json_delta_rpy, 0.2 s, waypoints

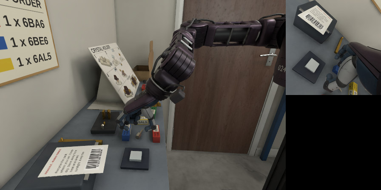R 555 118 68, -1 0 -100, 100 2 -1, 26, tips 13 12 91, 13 66 91, 5 36 63, -9 34 55, -18 33 50. Base. Camera 511 456 310, 7 -93 -37, -100 -8 0

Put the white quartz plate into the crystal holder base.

{"arm": {"position": {"x": 0.0, "y": 30.2, "z": -12.9}, "rotation": {"roll": 0.1, "pitch": -0.3, "yaw": 0.5}, "thumb": {"thumb_x": 0.0, "thumb_y": -0.4, "thumb_z": -0.1}, "index": {"index_x": -0.1, "index_y": 0.1, "index_z": -0.2}, "middle": {"middle_x": 0.0, "middle_y": 0.0, "middle_z": 0.1}, "little": {"little_x": 0.3, "little_y": 0.1, "little_z": 0.0}}, "base": {"forward": 0.1, "left": -0.1, "turn_left": 0.0}}
